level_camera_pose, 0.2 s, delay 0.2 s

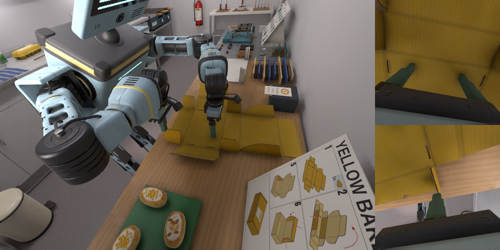R -137 457 503, -3 100 0, -31 -1 -95, 0. L 80 517 560, 4 100 -1, -32 0 -95, 108. Base. Camera 533, -6 67 74, 100 9 0
R466614376497600500469499405000 L520629390504600499468500405108 B500500500

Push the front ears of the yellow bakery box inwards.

R464616376497600500469499405001 L520630390504600499468500405108
